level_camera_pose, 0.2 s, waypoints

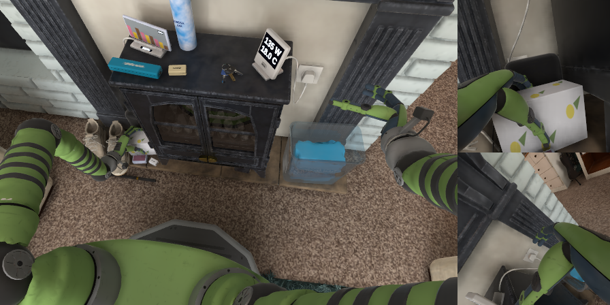R 291 504 405, -56 29 78, 82 29 49, 118, tips 15 -28 141, 23 110 144, 6 110 144. L -433 1101 611, 43 76 49, 2 53 -84, 84, tips 15 8 145, 23 -94 144, 6 -87 144. Camera 1260, -1 89 45, 100 1 0
R573626351444529578582529549118t500500500i500500500m500500500 L392775403543576549502553416084t500500500i500500500m500500500

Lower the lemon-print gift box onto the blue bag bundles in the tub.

L392775403543576549502553416069t500489502i500507500m500507499
